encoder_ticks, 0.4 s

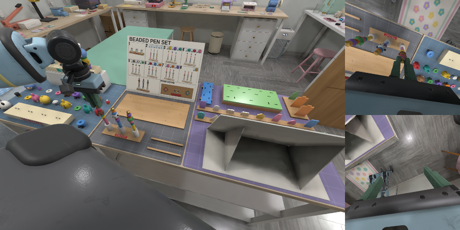R joints 24 115 20 103 119 -99 21, 389 -467 352, 0 0 -100, 0 -100 0, 110. L joints 96 93 -66 119 93 -93 -132, 364 477 161, -1 0 -100, -37 93 0, 11. Torso joints 404. Base. Head 30 48. Camera 183 39 518, 58 33 -74, 50 -87 0
2326,3362,2272,3221,3402,920,2281,110,3140,3106,1301,3401,3104,989,545,11,404,0,0,2048,2388,2595

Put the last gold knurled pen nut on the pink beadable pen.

2326,3362,2272,3221,3402,920,2281,110,3129,3106,1311,3397,3110,990,317,9,404,0,0,2048,2386,2595
